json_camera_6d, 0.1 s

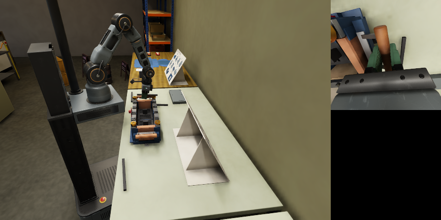R -155 -100 1291, -21 85 48, -12 -51 85, 21. Base. Camera 682, 2 -86 -51
{"arm": {"position": [-0.155, -0.100, 1.291], "rotation": [-0.970, -0.119, -0.210, -0.122, -0.508, 0.853], "gripper": 0.021}, "base": [0.000, 0.000, 0.000]}

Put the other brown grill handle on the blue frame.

{"arm": {"position": [-0.154, -0.097, 1.292], "rotation": [-0.971, -0.118, -0.209, -0.122, -0.508, 0.853], "gripper": 0.000}, "base": [0.000, 0.000, 0.000]}
